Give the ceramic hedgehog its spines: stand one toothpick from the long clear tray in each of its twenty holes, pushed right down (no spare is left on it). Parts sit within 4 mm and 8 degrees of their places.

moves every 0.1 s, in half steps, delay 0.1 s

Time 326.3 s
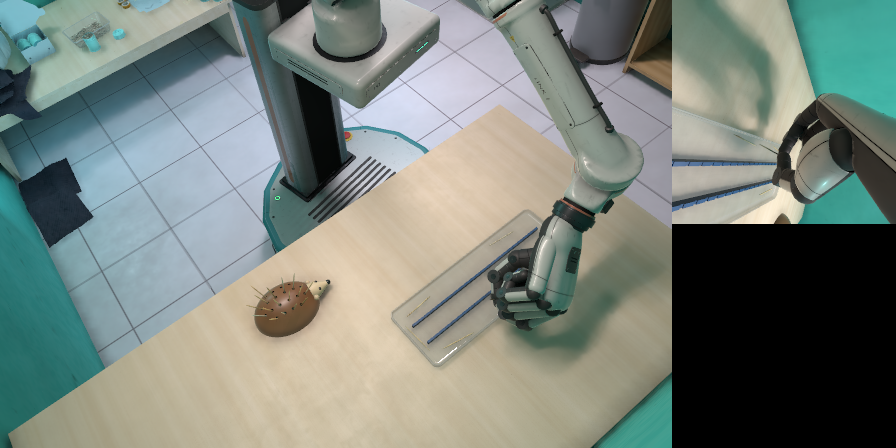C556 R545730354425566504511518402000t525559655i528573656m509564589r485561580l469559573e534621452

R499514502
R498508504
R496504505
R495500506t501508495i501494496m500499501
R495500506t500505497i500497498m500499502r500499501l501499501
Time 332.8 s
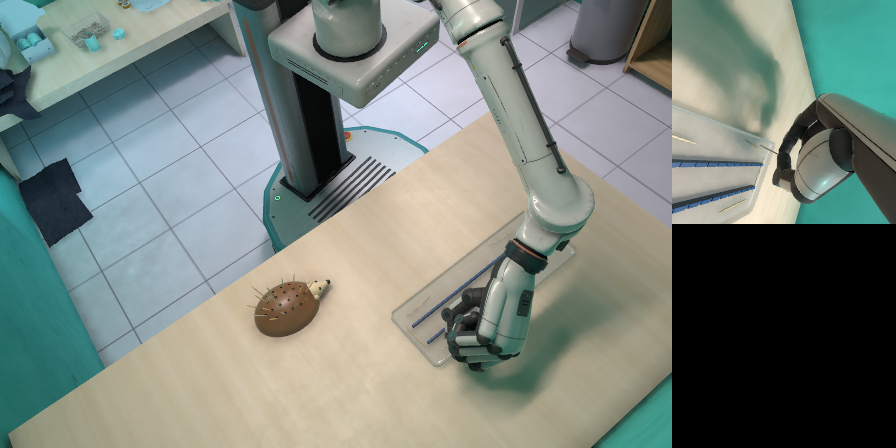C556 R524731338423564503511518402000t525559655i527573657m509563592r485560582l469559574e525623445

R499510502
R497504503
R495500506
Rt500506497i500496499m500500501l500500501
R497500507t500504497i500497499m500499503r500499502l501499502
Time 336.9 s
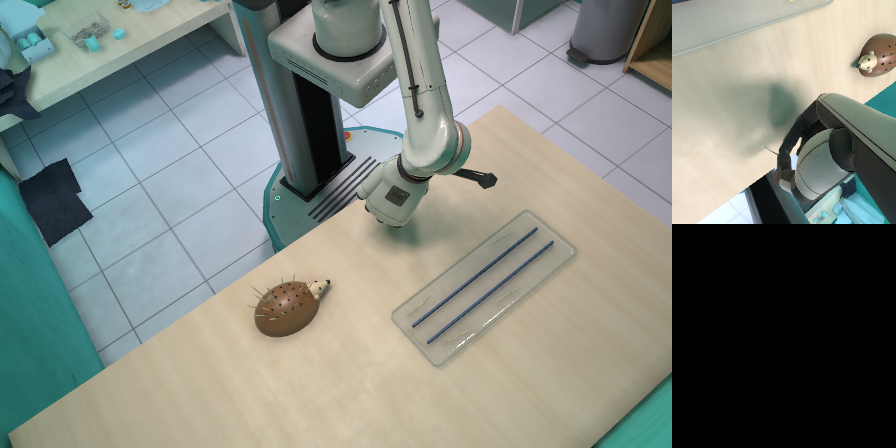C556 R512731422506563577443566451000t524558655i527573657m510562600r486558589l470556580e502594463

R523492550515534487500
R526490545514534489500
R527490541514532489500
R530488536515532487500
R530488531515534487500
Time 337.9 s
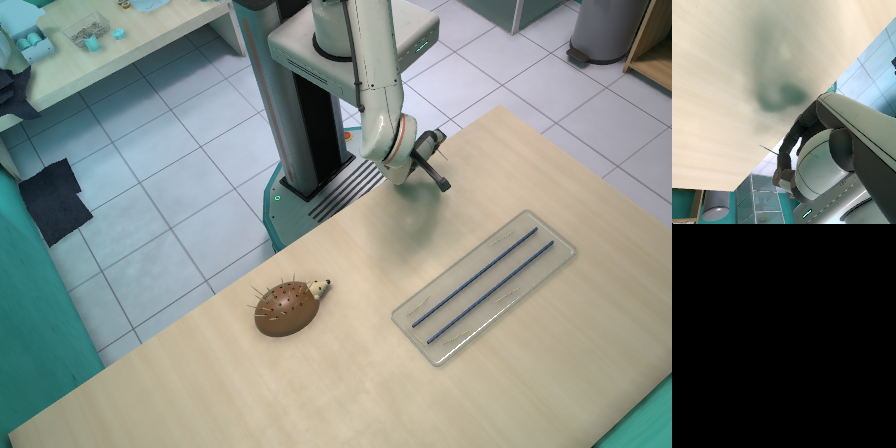C556 R530724441565536567446584507000t524558655i527573657m510562600r486558589l470556580e495591466

R527480504512534488500
R525480498513534486500
R524480496515532487500
R522478490514532489500
R519478487512532488500
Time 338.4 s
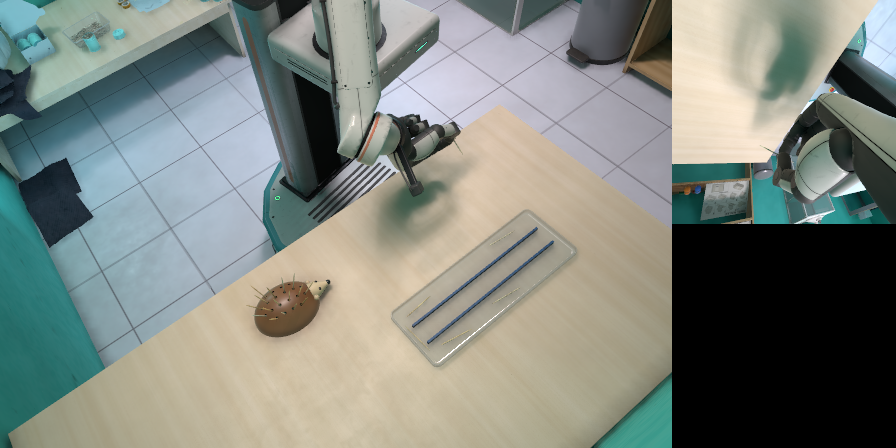C556 R539717441586521547462587532000t524558655i527573657m510562600r486558589l470556580e491590467

R516478483513534486500t500504498
R514478478513534486500
R510478474512532488500
R506478472512532488500
R504478467510534487500
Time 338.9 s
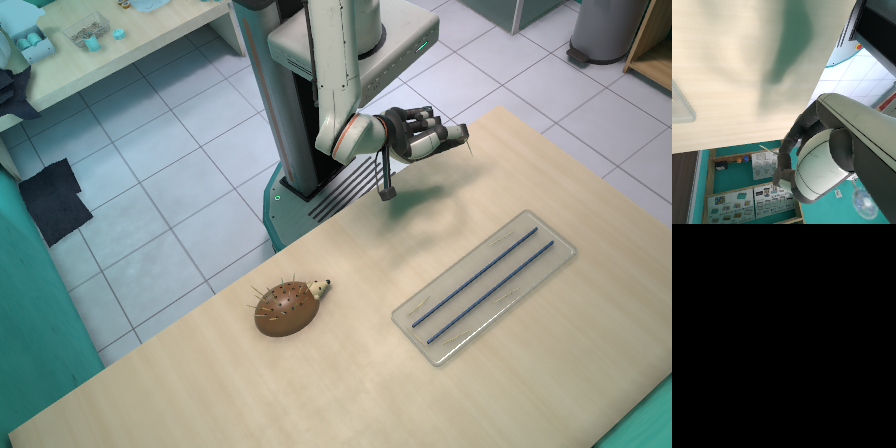C556 R544711434598506520484585551000t524559655i527573657m510562600r486558589l470556580e487590467

R501480465511534485500
R497480463511532485500
R494480460510532487500
R489482457510532487500
R486482458510532487500
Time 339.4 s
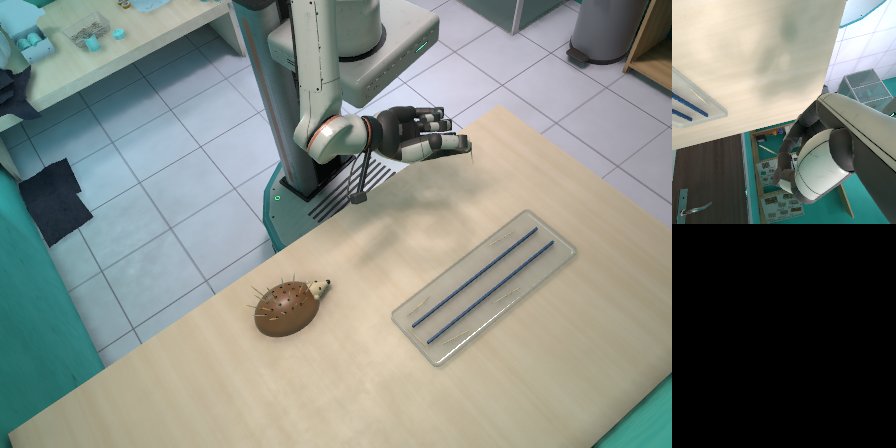C556 R545705422599494489511579560000t524559655i527573657m510562600r486558589l470556580e483590466

R488490474506520492500
R494496493
R500498500
hold
Rm499500499r500500499l500500499
hold
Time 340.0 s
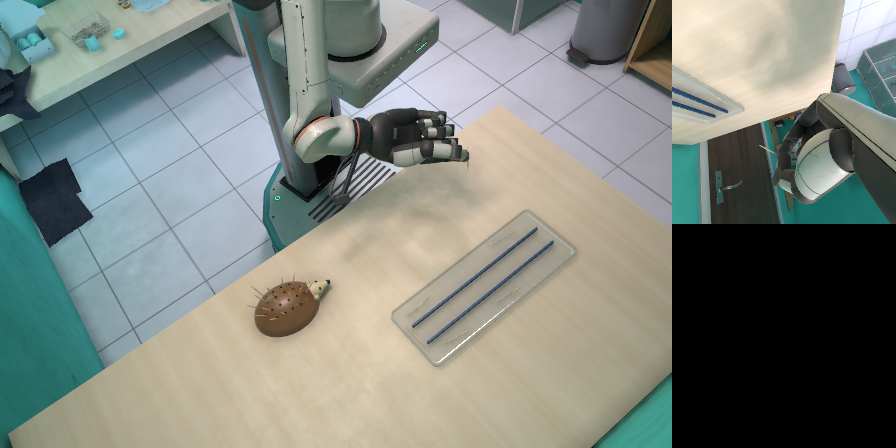C556 R542702415596489474525575561000t524558655i527573657m509562599r486558588l469556580e481591466

R501500503
Rr500500499
R502500501
hold
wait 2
R489492482503514493500
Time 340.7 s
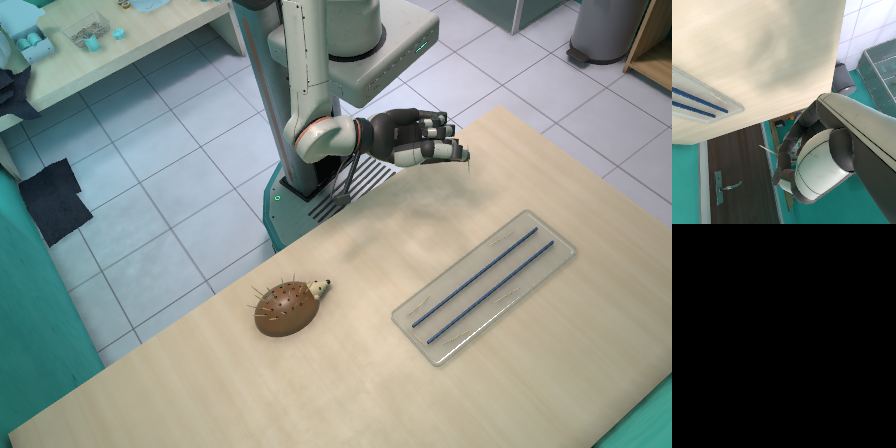C556 R543702415596489474525575561000t524558655i527573657m509562599r486558587l469556579e481591466

R477486459508528488500
R468486450510534487500
R465488451510534487500
R459488450508534486500
R454490451507534485500r500500501
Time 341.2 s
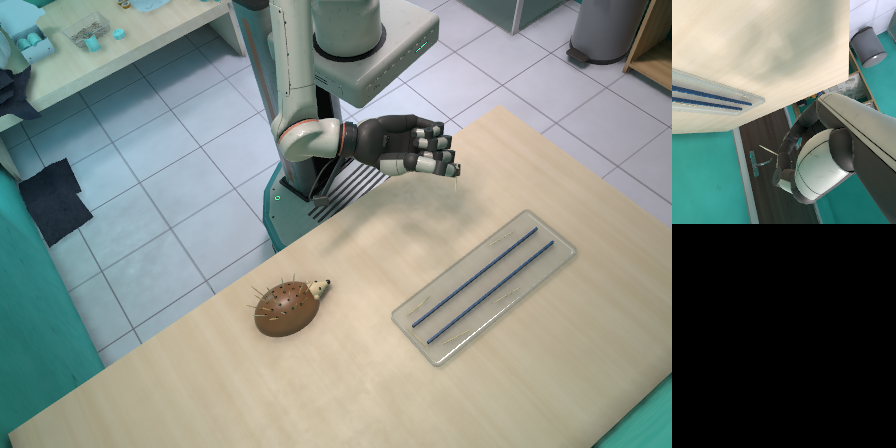C556 R535699402585482450548567557000t524558655i527573657m509562599r486558587l469556579e477592465

R450492451507534485500m500500501l501500501
R447492452508534486500
R440494453508534486500r500500501
R435498455507534485500
R428500456505534485500
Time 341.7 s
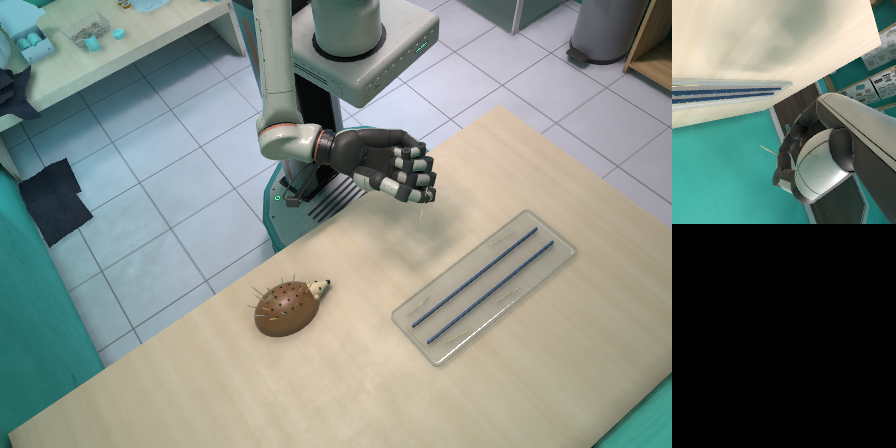C556 R519697387562477425572555543000t524558655i527573657m509561600r486558589l470556580e471594463

R424502459507534485500
R419506461506536487500
R417508464506536487500
R415514470506534487500
R413518473506532487500
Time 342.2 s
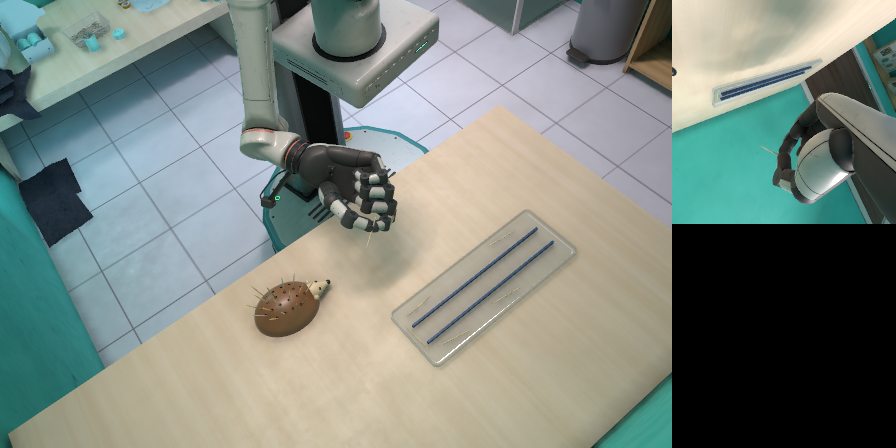C556 R495698374532476408589542520000t524558655i527573657m509561600r486558589l470556580e463598461

R413526480506532487500
R414534485505530489500
R424544494506524492500
R440552501508518493500
R463554505509510495500
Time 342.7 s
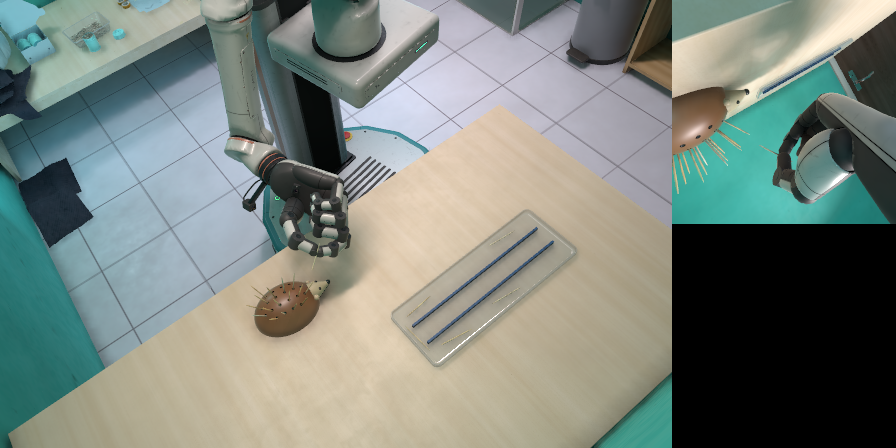C556 R471708370506479402595532499000t524558655i527573657m509561600r486558589l470556580e453605458

R481548502508506497500
R495530502
R501510503
hold
hold
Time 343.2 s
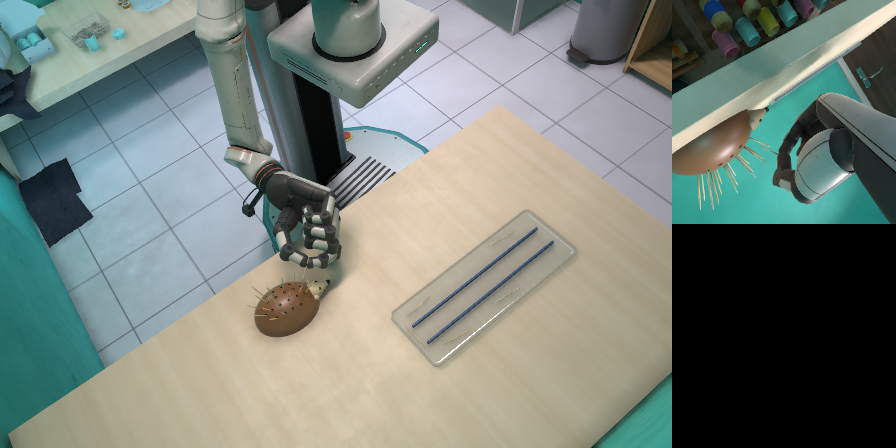C556 R467717370502483402595530497000t524558655i527573657m509561600r486558589l470556580e448612455

Rr500500499
R500502500m500501499l500500499
R498506499500502500500
R498508499500504500500r500500499
R500508500
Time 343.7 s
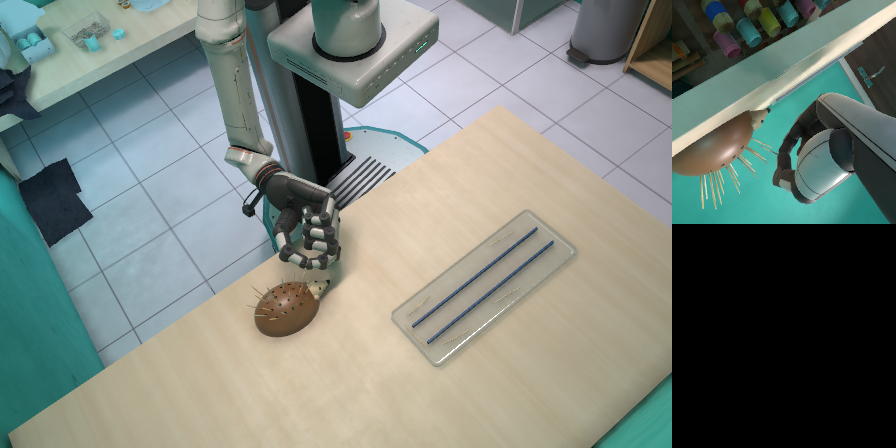C556 R466718370501483401595530496000t524558655i527573657m509562599r486558588l469556580e448612454

R500508500501502498500
R500506500500504500500
R500506500500504500500
R500506500
R498506499500502500500
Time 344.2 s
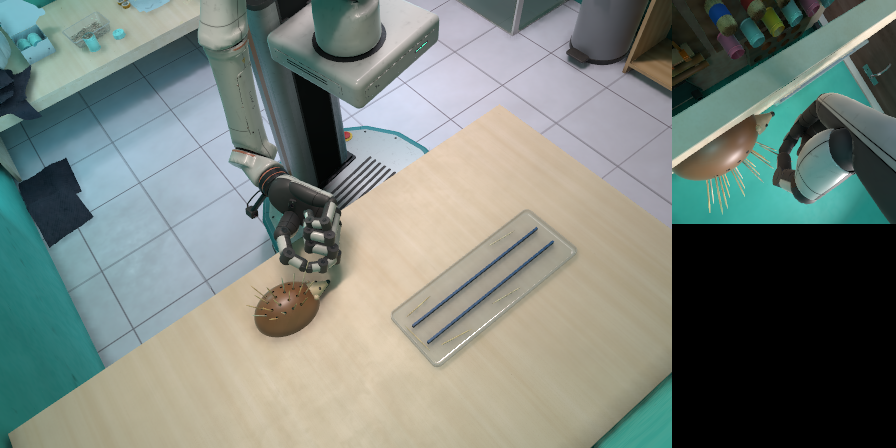C556 R466720369498483401595530493000t524558655i527573657m509562599r486558588l469556580e448614453

hold
R499504502
R500504500
R500504500
R500502500
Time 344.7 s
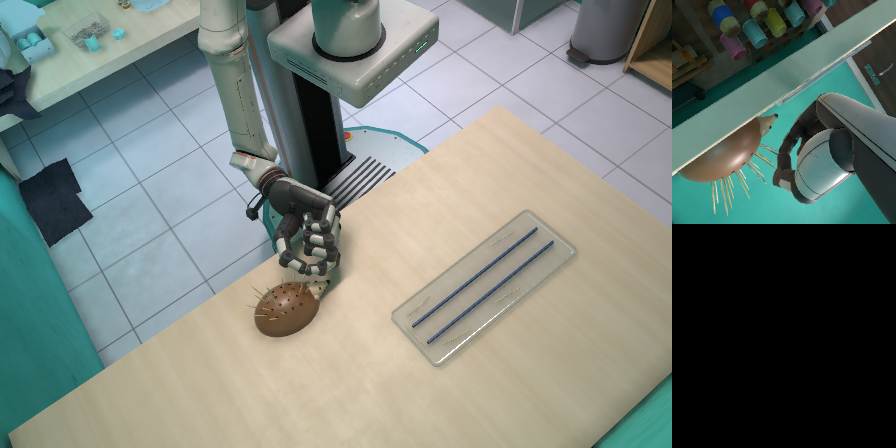C556 R465722369497483401595530492000t524558655i527573657m509562599r486558588l469556580e447616452

R498504499
R498506499
R498506499
R498506499
R498506499
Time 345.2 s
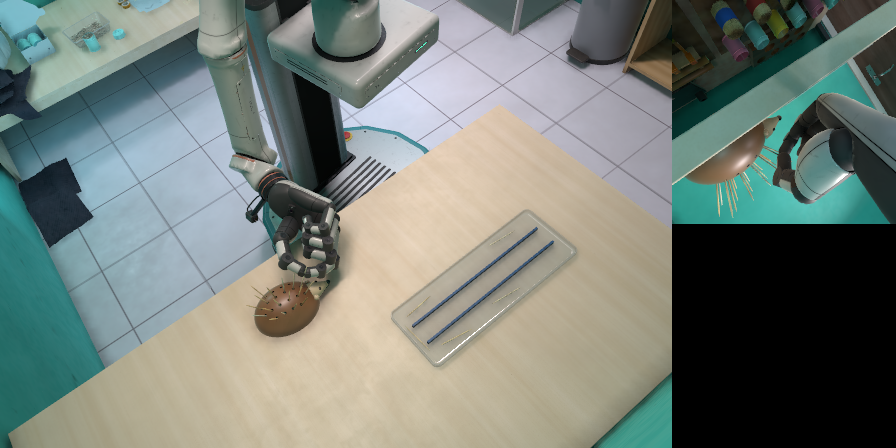C556 R464723369497483401595530492000t524558655i527573657m509562599r486558588l469556580e447617451

R498506499
R498506499
R500504500
R500502500
hold
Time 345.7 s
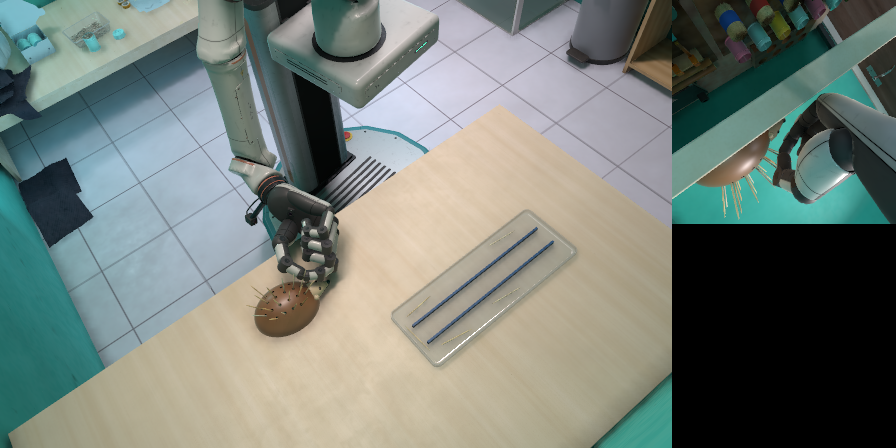C556 R464725368497483401595530492000t524558655i527573657m509562599r486558588l469556580e446619450

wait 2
Rt500502499i500498499
Rt500500499i500499500
Rt500499500i500501500
Rt500498500i500502500
R502498501t500497500i500503500
